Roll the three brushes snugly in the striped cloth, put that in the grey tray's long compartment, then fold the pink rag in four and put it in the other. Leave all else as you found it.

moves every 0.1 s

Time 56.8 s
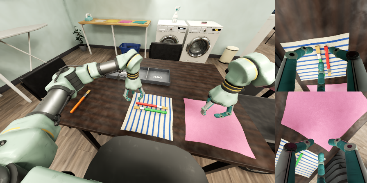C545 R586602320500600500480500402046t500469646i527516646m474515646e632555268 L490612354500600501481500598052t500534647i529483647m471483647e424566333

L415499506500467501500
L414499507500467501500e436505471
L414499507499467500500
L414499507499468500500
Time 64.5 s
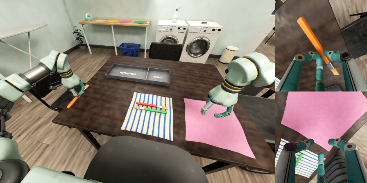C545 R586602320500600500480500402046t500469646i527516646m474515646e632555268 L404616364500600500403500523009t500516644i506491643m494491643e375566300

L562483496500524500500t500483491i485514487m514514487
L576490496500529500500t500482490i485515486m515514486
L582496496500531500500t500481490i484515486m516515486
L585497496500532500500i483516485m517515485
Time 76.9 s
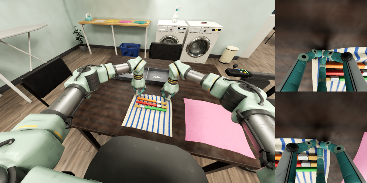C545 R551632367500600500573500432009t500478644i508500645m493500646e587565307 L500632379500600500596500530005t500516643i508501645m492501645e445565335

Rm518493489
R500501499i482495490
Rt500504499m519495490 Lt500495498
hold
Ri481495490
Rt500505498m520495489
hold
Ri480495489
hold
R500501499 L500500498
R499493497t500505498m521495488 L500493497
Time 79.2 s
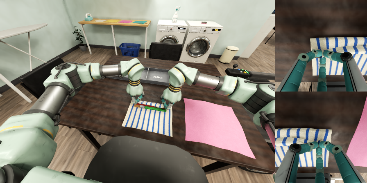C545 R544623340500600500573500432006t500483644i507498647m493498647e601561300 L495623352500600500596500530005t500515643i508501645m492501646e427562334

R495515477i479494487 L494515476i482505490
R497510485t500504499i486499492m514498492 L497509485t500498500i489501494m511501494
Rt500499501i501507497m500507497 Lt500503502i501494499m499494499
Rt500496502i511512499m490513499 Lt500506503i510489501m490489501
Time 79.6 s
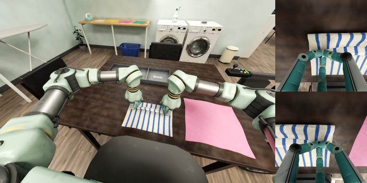C545 R543627335500600500573500432005t500483644i508500646m492499647e603565298 L493627346500600500596500530006t500516644i508499645m492500645e424566332

Rt500494503i512512500m488512500 Lt500506503i512489501m488488501
Rt500496502i511509501m488509501
Ri505504501m494503501 Li505497501m495497501
Ri501501501m498501500 Li501499501
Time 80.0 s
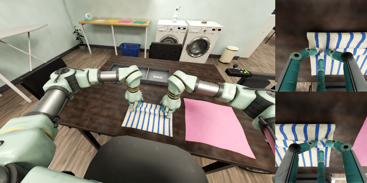C545 R543627334500600500573500432029t500478647i519511646m481511646e603565298 L493627346500600500596500530028t500522647i519489646m481489647e424566332

hold
Li499500500
Lm501500500
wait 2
R500489499 L499490499
R500480498501501500500t500496500i504502500m497502501 L499481498t500503500i503498500m497499500
R499471495501506500500t500491500i508504500m493504501 L498472495501495500500t500509500i508496500m492496500
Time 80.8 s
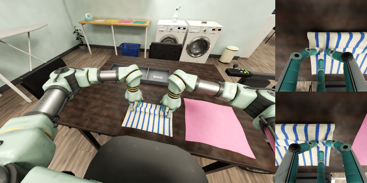C545 R543625334500600500573500432030t500477647i520512647m480512646e603564298 L493625346500600500596500530029t500523647i520489647m481489647e424565332

R498470489500512500500m493504500 L498471490500488500500
R496478482500522500500 L496478482500477500500i505497500
R494487476500531501500 L494487475500468500500
R493495471500538501500 L493495471500462500500
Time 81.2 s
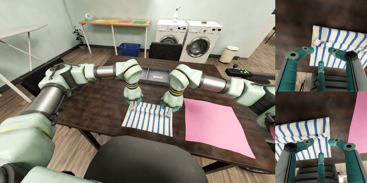C545 R542618330500600501559500419046t500469647i527515647m473515647e604561298 L492618341500600500588500548045t500531647i527485647m474485647e422562333

R493498469500541501500 L492498469500460500500
R493499468499542500500 L492498468500459500500
R493499468500542500500 L492499468500458500500
R493501469499542500500 L493500469500458500500
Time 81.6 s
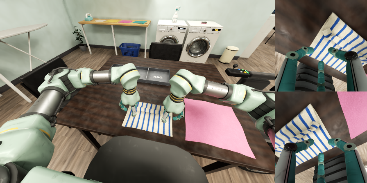C545 R540617321500600500518500402046t500469647i527515647m473516647e605566297 L490617332500600501559499581046t500531647i527484647m473485647e420566331

R494504472500540500500 L493504471499460500500
R495511478500531500500 L494511477499470500500
R496519484500520500500e499526495 L496519484500481500500
R498522491e498524495 L498522491500491501500
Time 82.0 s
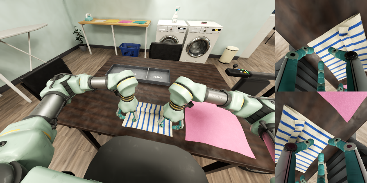C545 R538620313500600501481501402046t500469647i527515647m473516647e605573296 L488620324500600500526500597046t500531647i527484647m473485647e419573330

R499521496 L499521496
R500514498 L500514498
hold
hold
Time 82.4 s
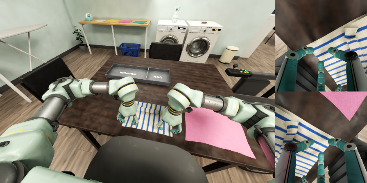C545 R538626312500600500477500403046t500469647i527515647m473516647e605578294 L487626323499600500523500597046t500531647i527484647m473485647e419576329

R500499499500500500500
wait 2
R499503496 L497503496
R498508494 L495508493
R498512493 L494512492e493514494
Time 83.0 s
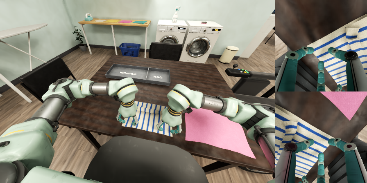C545 R538627312500600500477500403046t500469647i527515647m473516647e605578294 L487627323499600500523500597046t500531647i527484647m473485647e418577329

R498512494 L495512493500500499500
R499508496
L499504497
L500501499500500500500
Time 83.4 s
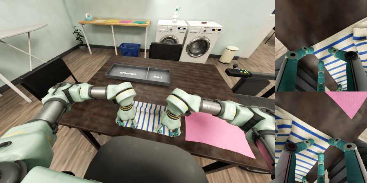C545 R537630310500600500477500403046t500469647i527515647m473516647e604581293 L486630321500600500523500597046t500531647i527484647m473485647e417581327

hold
hold
R500499499
hold
hold
R500500500
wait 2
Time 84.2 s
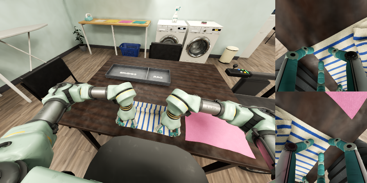C545 R537631311500600500477500403046t500469647i527515647m473516647e604581293 L486631321500600500523500597046t500531647i527484647m473485647e417581327

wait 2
R500500499 L500500499
R500501499 L500501499
R500502499 L500502499
R500502499t500505500i496498500m503498500 L500502499t500494500i496502500m504502500
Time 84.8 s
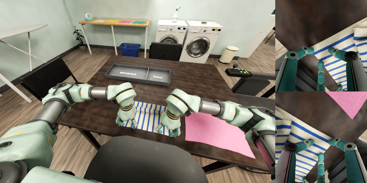C545 R537631311500600500477500403046t500469647i527515647m473515646e604581293 L486631321500600500523500597045t500531647i527485647m474485647e417581327

Rm504498500 Li495503500m505503500
Rt500506500i496498500m504498500 L500502499t500494500
Rt500506500i496498500m505498500 Lt500494500i495503500m505503500
Rt500506500i496498500 Lt500494500i495503500m506503500
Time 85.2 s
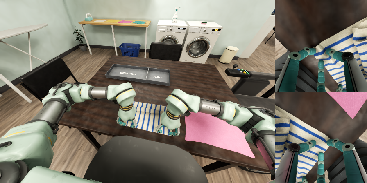C545 R537631311500600500478500403036t500477647i522513646m475514647e604581294 L486631321500600500523500597034t500523647i521488647m476487647e417581327

Rt500506500i496498500m501500500 Lt500493499m501500499
Rt500506500i496498500 Lt500493499i495503500m501500499
Rt500506500i496498500 Lt500494500i495503500
Rt500506500i496498500 Lt500495500
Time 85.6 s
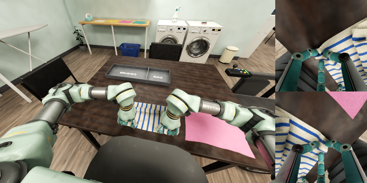C545 R537631311499600500477500403028t500484647i517510646m474515647e605582293 L486631321500600500523500597024t500515647i515491646m476487647e417581327

Rt500506500i496498500 Lt500495500i496502500m501499500
Rt500506500i496498500 L500501499t500495500i496502500
Rt500506500i496498500 Lt500495500i496502500
Rt500506500i496498500 Lt500495500i496502500
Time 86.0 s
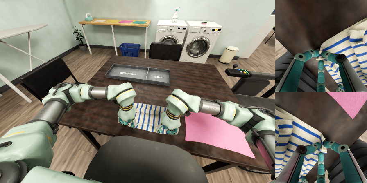C545 R537631311499600500477500403019t500492647i513508646m474515647e605581293 L486631321500600500523500597017t500509647i511494646m476486647e417581327

Rt500506500i496497500 Lt500495500i496502500
Rt500506500i496497500 Lt500495500i496502500
Rt500506500i496497500 Lt500494499i496503500
Rt500501499i496496500 Lt500496498i496503498m503502499
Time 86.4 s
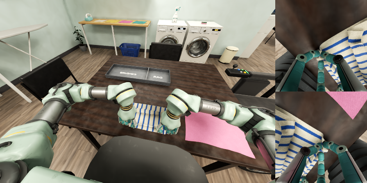C545 R537631311500600501477501403015t500496648i511508648m475515647e605581293 L486631322500600500523500597014t500506648i509493648m476486647e417581327

R500502498t500507496i493494496m507496498 Lt500490495i490507494m510506497
R500502498t500513493i487491492m513492495 Lt500485491i484511489m516510493
Rt500517490i482489488m517490492 Lt500484491i482512488m515509493
R500501498
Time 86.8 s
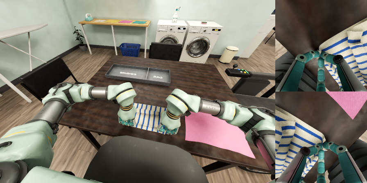C545 R537631311500600501477500403004t500497647i509508647m488507642e604581293 L486631322500600500523500597002t500505647i508493647m490494641e417581327

Rt500516491m507496497 Lm504503498
R500501498
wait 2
R500492499i482487489 L500492499
R500481501 L501481501
R501469505 L503469504
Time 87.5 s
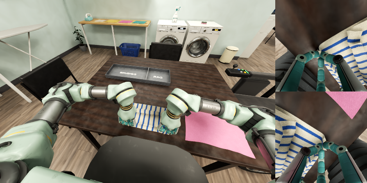C545 R537629311500600500477500403003t500497647i510509647m488507642e604580294 L486630321500600500523500597002t500504647i508492647m490494641e417580327

R502462510 L504462509
R503463517 L506463516m504503498
R505467525 L507467524
R507472531 L508471530
